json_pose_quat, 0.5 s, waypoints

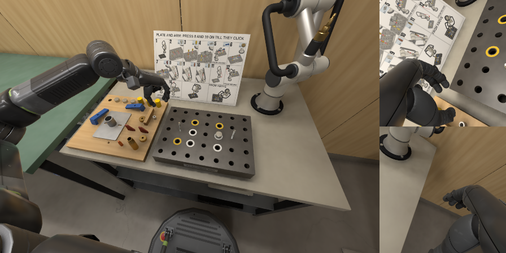R 348 -422 242, 0 0 -100, 99 -17 0, 96, tips 15 -12 123, 21 106 124, 4 106 125, -13 107 122, -28 104 102. L 516 227 131, 0 0 -100, -78 62 0, 34, tips 15 -22 124, 24 -71 126, 6 -71 126, -10 -40 66, -22 -39 59. Base. Head 12 44. Camera 153 17 494, 58 15 -80, 20 -98 -3
{"right": {"position": [0.348, -0.422, 0.242], "rotation": [0.000, 0.766, 0.643, 0.001], "gripper": 0.096, "thumb": [0.015, -0.012, 0.123], "index": [0.021, 0.106, 0.124], "middle": [0.004, 0.106, 0.125], "ring": [-0.013, 0.107, 0.122], "little": [-0.028, 0.104, 0.102]}, "left": {"position": [0.516, 0.227, 0.131], "rotation": [0.002, -0.436, 0.900, 0.000], "gripper": 0.034, "thumb": [0.015, -0.022, 0.124], "index": [0.024, -0.071, 0.126], "middle": [0.006, -0.071, 0.126], "ring": [-0.010, -0.040, 0.066], "little": [-0.022, -0.039, 0.059]}, "base": [0.000, 0.000, 0.000], "head": [0.209, 0.767]}

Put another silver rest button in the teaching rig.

{"right": {"position": [0.348, -0.421, 0.242], "rotation": [0.001, 0.765, 0.643, 0.000]}, "left": {"position": [0.571, 0.424, 0.132], "rotation": [0.001, -0.464, 0.886, 0.000], "gripper": 0.035, "index": [0.024, -0.071, 0.125], "middle": [0.006, -0.072, 0.126], "little": [-0.021, -0.039, 0.058]}}
